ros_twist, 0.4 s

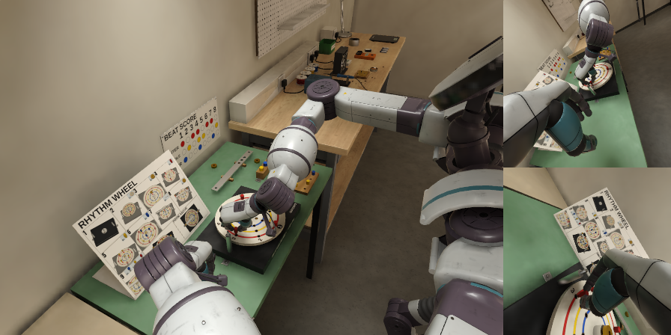R 679 99 97, 22 -29 -93, 93 36 10, 1, tips 21 42 153, 24 72 154, 9 55 79. L 598 388 215, 1 0 -100, -42 91 0, 42, tips 22 -27 153, 34 -89 154, 9 -89 154. Base. Camera 246 748 923, 39 -70 -60, -89 -46 -4

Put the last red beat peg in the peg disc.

right_twist: {linear: {x: 0.000, y: 0.000, z: -0.003}, angular: {x: 0.00, y: 0.00, z: 0.00}}
right_gripper: {position: 0.000}
right_thumb: {thumb_x: -0.003, thumb_y: -0.009, thumb_z: 0.001}
right_index: {index_x: -0.001, index_y: 0.006, index_z: 0.001}
right_middle: {middle_x: 0.000, middle_y: -0.001, middle_z: 0.010}
left_twist: {linear: {x: 0.000, y: 0.000, z: 0.000}, angular: {x: 0.00, y: 0.00, z: 0.00}}
left_gripper: {position: 0.042}
left_thumb: {thumb_x: 0.000, thumb_y: 0.000, thumb_z: 0.000}
left_index: {index_x: 0.000, index_y: 0.000, index_z: 0.000}
left_middle: {middle_x: 0.000, middle_y: 0.000, middle_z: 0.000}
cmd_vel: {linear: {x: 0.000, y: 0.000}, angular: {z: 0.000}}
